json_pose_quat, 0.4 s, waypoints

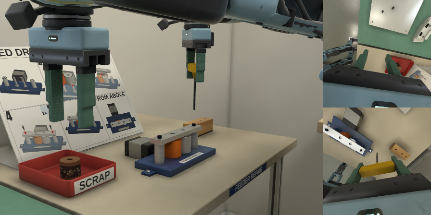R 505 -119 191, 0 0 -100, 69 -73 0, 79. L 434 390 181, 1 0 -100, 100 -6 1, 50. Base. Camera 55 748 289, 53 -83 -19, -84 -54 0
{"right": {"position": [0.505, -0.119, 0.191], "rotation": [0.001, 0.929, 0.370, 0.000], "gripper": 0.079}, "left": {"position": [0.434, 0.390, 0.181], "rotation": [0.004, 0.728, 0.686, 0.003], "gripper": 0.050}, "base": [0.000, 0.000, 0.000]}

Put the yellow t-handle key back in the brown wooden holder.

{"right": {"position": [0.520, -0.147, 0.191], "rotation": [0.001, 1.000, -0.001, 0.000], "gripper": 0.069}, "left": {"position": [0.434, 0.389, 0.181], "rotation": [0.004, 0.728, 0.685, 0.003]}}
